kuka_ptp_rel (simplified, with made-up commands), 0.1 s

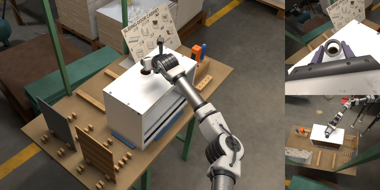R joints 31 83 -70 57 -120 48 14, 1085 -22 341, 81 16 -56, 19 -98 1, 56. Torso joints 665. Base. Camera 157 160 1114, 68 -11 -72, -16 -99 1

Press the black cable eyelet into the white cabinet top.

PTP_REL {A1 0.61, A2 -0.95, A3 -0.59, A4 1.51, A5 -1.23, A6 -0.33, A7 1.29}
GRIP(46.0)
